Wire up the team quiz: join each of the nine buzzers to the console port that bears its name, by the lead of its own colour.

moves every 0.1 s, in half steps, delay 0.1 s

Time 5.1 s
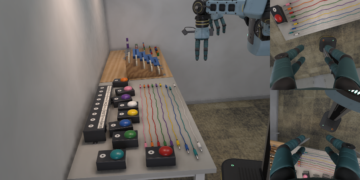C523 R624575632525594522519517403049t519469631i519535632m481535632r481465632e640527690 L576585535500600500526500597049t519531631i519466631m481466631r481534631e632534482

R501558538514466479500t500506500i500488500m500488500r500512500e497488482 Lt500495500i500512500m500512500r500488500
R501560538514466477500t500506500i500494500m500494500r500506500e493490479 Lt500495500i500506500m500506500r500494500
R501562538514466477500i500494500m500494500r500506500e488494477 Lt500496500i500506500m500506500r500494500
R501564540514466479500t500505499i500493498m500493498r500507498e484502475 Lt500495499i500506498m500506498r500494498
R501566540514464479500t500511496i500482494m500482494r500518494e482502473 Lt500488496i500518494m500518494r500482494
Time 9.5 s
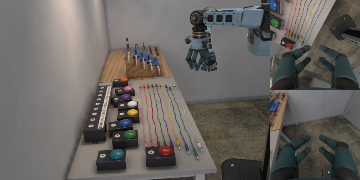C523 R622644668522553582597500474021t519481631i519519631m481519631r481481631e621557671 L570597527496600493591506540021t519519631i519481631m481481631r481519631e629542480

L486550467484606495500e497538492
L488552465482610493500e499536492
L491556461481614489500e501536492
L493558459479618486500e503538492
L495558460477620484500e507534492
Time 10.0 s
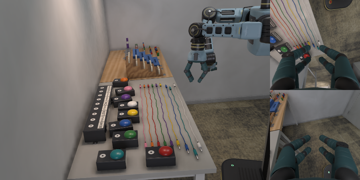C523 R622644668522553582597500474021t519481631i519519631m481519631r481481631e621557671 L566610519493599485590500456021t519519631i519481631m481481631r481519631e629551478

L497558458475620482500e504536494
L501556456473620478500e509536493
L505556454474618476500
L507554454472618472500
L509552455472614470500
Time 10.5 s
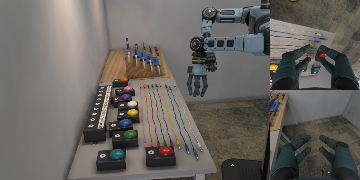C523 R622644668522553582597500474021t519481631i519519631m481519631r481481631e621557671 L565623508489596475516477404021t519519631i519481631m481481631r481519631e631560476

L513550457470612468500
L517548457472606466500e519528493
L519544457472602466500
L519540457472596464500
L521536461472590464500
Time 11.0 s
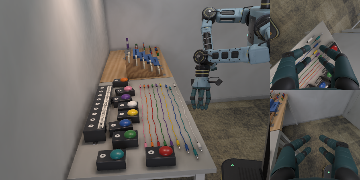C523 R622644668522553582597500474021t519481631i519519631m481519631r481481631e621557671 L567635497488592464433465434022t519519631i519481631m481481631r481519631e636568475

L521534463474584464500
L520530467476576466500
L520526469478568468500
L520522473480560471500
L518518475484552473500
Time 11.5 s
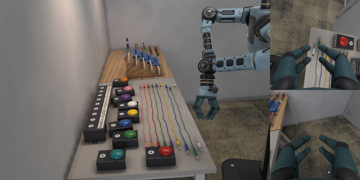C523 R622644668522553582597500474021t519481631i519519631m481519631r481481631e621557671 L571642489487588454402482493022t519519631i519481631m481481631r481519631e640573474

L516514479486542477500e512510499
L513510485489534481500e508510501
L511506489491526485500e506508500
L511504493495516490500
L506502496496508496500
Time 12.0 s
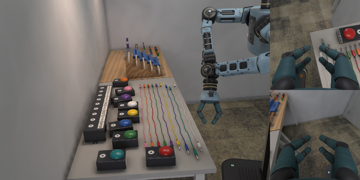C523 R622644668522553582597500474021t519481631i519519631m481519631r481481631e621557671 L574645485487586450403499523022t519519631i519481631m481481631r481519631e643575474

hold
hold
hold
hold
B504499502
B511497504
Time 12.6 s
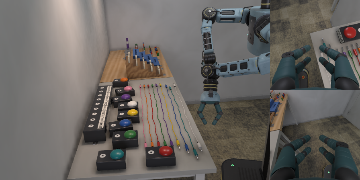C523 R622644668522553582597500474021t519481631i519519631m481519631r481481631e621557671 L574646484487585449403500525022t519519631i519481631m481481631r481519631e644575474

B519495507
B525493510
B532491513
B538490515
L502498502 B543489517
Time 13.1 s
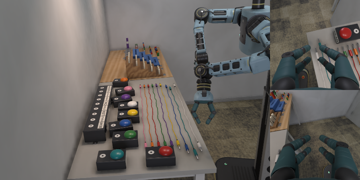C523 R608644672519553583597500478021t519481631i519519631m481519631r481481631e608557675 L566646487489585449402500522022t519519631i519481631m481481631r481519631e637575478

B547487518
B551486520
B554486521
B556486522
B558485523
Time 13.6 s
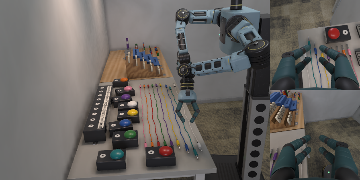C523 R577644680513553584599500485021t519481631i519519631m481519631r481481631e578557682 L549646492492585448401500514022t519519631i519481631m481481631r481519631e621575488

B558485523
B558485523
R504500502 B556485522
B553486521
B550487520
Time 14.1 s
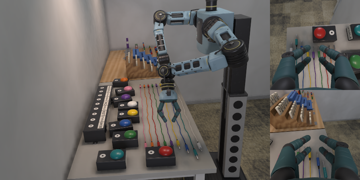C523 R540645685505553585600500494021t519481631i519519631m481519631r481481631e542557688 L530646495497585448400500505022t519519631i519481631m481481631r481519631e602575498

B546488518
B542489516
B536490514
B530491512
B523493509
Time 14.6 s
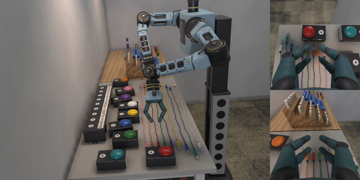C523 R513645687500553585600500500021t519481631i519519631m481519631r481481631e513557690 L515646497501585448400500499022t519519631i519481631m481481631r481519631e587576505

B516496507
B509498504
hold
hold
hold
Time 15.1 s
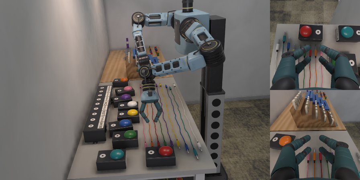C523 R507644687499553585600500502021t519481631i519519631m481519631r481481631e504557690 L511646497501585448400500497022t519519631i519481631m481481631r481519631e582576507

hold
hold
hold
hold
hold
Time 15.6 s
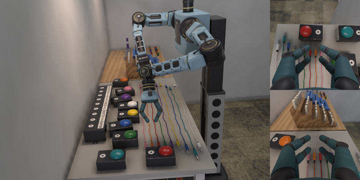C523 R507645687499553585600500502021t519481631i519519631m481519631r481481631e504557690 L511646497501585448400500497022t519519631i519481631m481481631r481519631e581575507

hold
Le500508502
Le504518504
Le508526507
R502504502 L500500504494500500500
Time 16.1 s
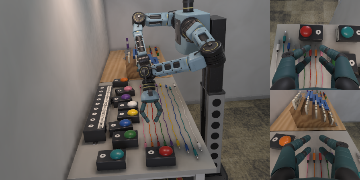C523 R507645687499553585600500502021t519481631i519519631m481519631r481481631e504557690 L512646497501585448400500497022t519519631i519481631m481481631r481519631e582577507

R500510504 L500504506484500499500e474492496
R498522504 L497516510474500500500e456488495
R496532506 L495524508466500500500e460520503
R494544506 L493532508462500499500
R492552505 L489544513460500499500
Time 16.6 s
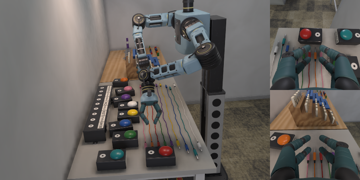C523 R506649688499553585600500502021t519481631i519519631m481519631r481481631e504560689 L511649498502575434400500497022t519519631i519481631m481481631r481519631e576578507

R494558506e502558500 L487554519460502499500
R494560506e505566510 L486562521462502499500
R496554506e507562515 L491558517472502498500
R496540506e507546511 L495548514484502499500
R500524504e505530508 L499532508
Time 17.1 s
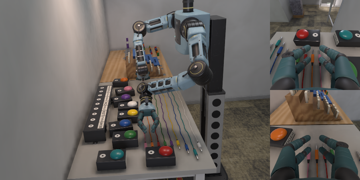C523 R504662688499553585600500501021t519481631i519519631m481519631r481481631e505572690 L507661500503554416400500497022t519519631i519481631m481481631r481519631e571600517

R502510500 L502516504
hold
hold
hold
hold
R506514496t500502500i500498500m500498500r500502500 L508514495t500498499i500503499m500503499r500497499
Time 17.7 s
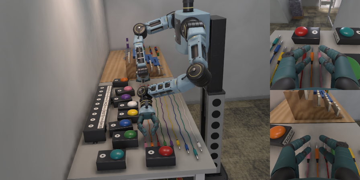C523 R504664688499553585600500502021t519481631i519519631m481519631r481481631e506576691 L507664501502553415400500498022t519519631i519481631m481481631r481519631e570603519

R511530491t500505498i500493498m500493498r500507498 L515530487t500495499i500508498m500508498r500492498
R513542485t500501500i500498500m500498500r500502500 L519540483t500499500i500502500m500502500r500498500
R513542485500498500500t500504499i500494498m500494498r500506498 L517540485t500497499i500505498m500506498r500495498
R509536491t500500501i500500501m500500501r500500501e513540493 L511534491t500500501i500501500m500501500r500500501
R506528498t500503499i500495499m500495499r500505499e512536505 L506528496t500497499i500505498m500505498r500495498
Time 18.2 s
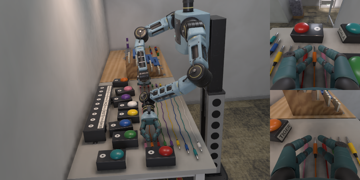C523 R506671685498552585600500502012t519485630i519514630m481514630r481486630e507582687 L510671497502553415400500498013t519515630i519486630m481487630r481513630e571604520

R502520502t500498501i500503502m500503502r500497502 L504518502t500501501i500500501m500500501r500500501
R502514504i500503501m500503501r500497501 L502510504i500497502m500496502r500503502
Rt500498501m500504501r500496501 L502506502r500504502
Li500497501m500496501r500503501
Lr500503501
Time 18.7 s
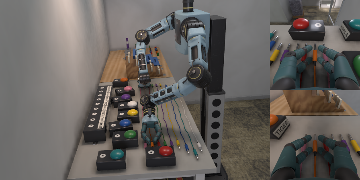C523 R506675686498553585600500502015t519484631i519516631m481515631r481485631e509587688 L510675497502553415400500498014t519516631i519485631m481485631r481514631e571606522

Rt500505500i500495500m500496500r500504500 Lt500495500i500505500m500504500r500496500
Ri500495500 Li500505500
Rt500505500i500495500 Lt500495500i500505500r500495500
Rt500505500i500495500m500501500r500500501 Lt500495500i500505500m500500499r500499500
Rt500505500i500495500m500501500r500499500 Lt500495500i500505500m500500499r500500499
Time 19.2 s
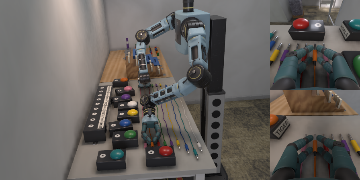C523 R506675685498553585600500503006t519489631i519511631m481514631r481486631e509587688 L510675497502553415400500498005t519510631i519489631m481486631r481513632e571606522

Rt500505500i500495500r500500499 Lt500495500i500505500
Rt500504500i500495500 Lt500499499i500502499m500502499r500497499
Rt500502498i500496498m500495498r500506498 Lt500497498i500506497m500507498r500492498
Rt500502498 Lt500495497i500509495m500510497r500489496
Lt500498499i500504498m500506499r500493498
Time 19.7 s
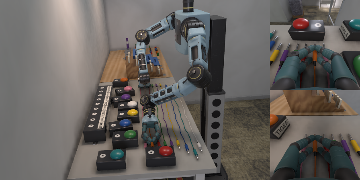C523 R506675685498553585600500503000t519493631i519507631m481514631r481487630e509587688 L510675497502553415400500498000t519506630i519494631m481486630r481513631e571606522

Rt500503499i500496498m500494499r500506499 Li500502499m500504499r500495499
hold
Li500503499
Rm500494498 Lr500494498
R500486502 L502486502
R500462500 L502460504
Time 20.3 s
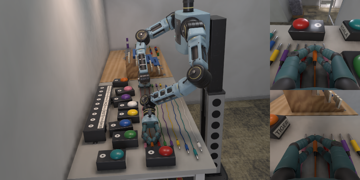C523 R506675685498553585600500503000t519494631i519507630m481514631r481487631e509587688 L510675497502553415400500498000t519506630i519493630m481487631r481513631e571606522

R500428502 L499426510
R499400508 L499398520
R497384518498504504500e480412551 L496382530502498502500
R494378530491510507500e487402567 L491376539508494507500
R489384541487516513500e496398580 L489382549515490509500
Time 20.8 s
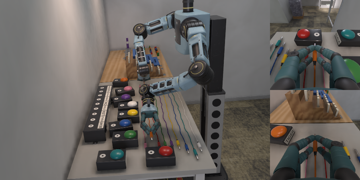C523 R505658686498554584600501502000t519494631i519507630m481514631r481487631e506575694 L509659500502554416400499498000t519506630i519493631m481486631r481513631e572599516

R487396549483520517500t500502499i500497499 L484394557519488511500e481476487
R486408555481522519500 L477406565523486514500e452442477
R482418563479524521500 L475416570525484516500e432412473
R479430567476526522500 L477426573527480518500e429408479
R479442565474526524500 L477438577529480518500e438430492
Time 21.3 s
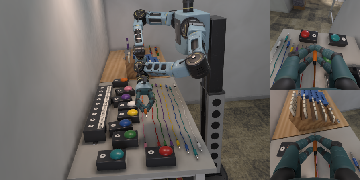C523 R502636697501566576598513487000t519494631i519507631m481514631r481487631e509553716 L505636514502567426401491489000t519506630i519493631m481486631r481512631e565587511

R480452563474526526500 L474448580531480516500e446454500
R480460561474526524500 L470456582533480516500e449476508
R478468557476528524500 L466464584533482518500e451490515
R476474552476528524500 L462472586531482518500e451502519
R475480548474526524500e571522567 L460478587531482518500e450504521
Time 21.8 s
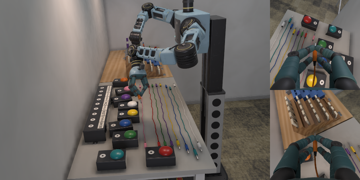C523 R496625710501580560589526463000t519494631i519507631m481514631r481487631e525546739 L498625532502582443406482471000t519506630i519493631m481486631r481512631e553577511

R473484546474526524500e572534561 L460484589531482518500e450502525
R473486542474526526500 L459486591531482518500e450492523
R473490536476526526500 L457488591531482518500e452496525
R472492530476526526500e554532534 L455490591531482520500
R470494522474526524500 L451494593531482520500
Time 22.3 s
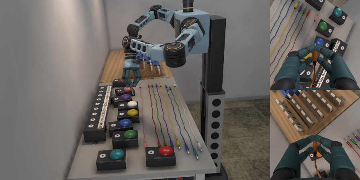C523 R490622720495591542573532439000t519494631i519507631m481514631r481487631e541551752 L488622553496593464414478454000t519506630i519493631m481486631r481512631e542576516

R469496518474526524500 L449498595531484520500
R467498510474526524500 L447500597531484518500
R466500504474526526500 L445502596531484518500
R466504498474526526500 L443504598531482520500
R466506494474526526500 L441506602531482520500
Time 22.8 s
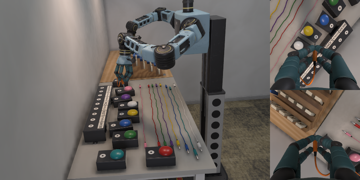C523 R482621723484596525552529420000t519494631i519507631m481514631r481487631e550556756 L476621575486598485425480437000t519506630i519493631m481486631r481512631e531581525

R465508487474526526500 L439508604531482520500
R463510483472524526500 L437510604533484520500
R461516479472524524500 L435514602531484520500
R462520473474524524500 L433518602531484520500
R462526469474524524500 L433524602529484520500
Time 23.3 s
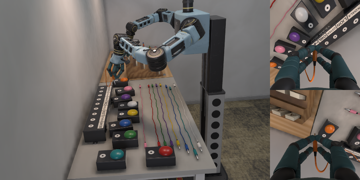C523 R472624720469595510529519406000t519494631i519507631m481514631r481487631e552558757 L461623600473596506437487424000t519506630i519493631m481486631r481512631e522586537

R462532467476524524500 L433528602529484520500
R462542463476524522500 L435536598529484520500
R465552459478522523500 L435544596527486518500
R465566459481516519500e453508481 L438556590521488516500
R469580462485512513500 L444566580515492513500
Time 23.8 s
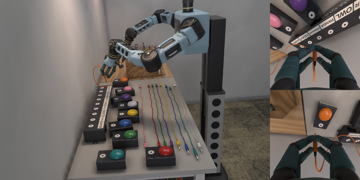C523 R462632713453588500507504400000t519494631i519507631m481514631r481487631e548560756 L445630624459589522448497414000t519506630i519493631m481486631r481512631e517593554

R478590470 L458570559
R488586477 L473568536504498506500
R497564486 L489550517
R503540490 L498532504
R504520496 L502516498
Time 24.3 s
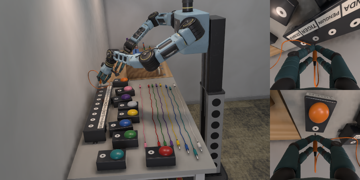C523 R457651707448586497502498400000t519494630i519507631m481514631r481487631e537564750 L436645637454585526452500412000t519506630i519493631m481486631r481512631e516596568

L502508496
R502502498
hold
hold
hold
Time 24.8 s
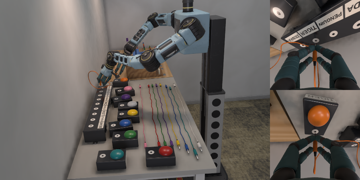C523 R457653707448585497502498400000t519494630i519507631m481514631r481487631e536566750 L436647637453584526452500412000t519506630i519493631m481486631r481512631e517597569

hold
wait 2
R502498496 L502498494
hold
hold
R502496496 L504500496
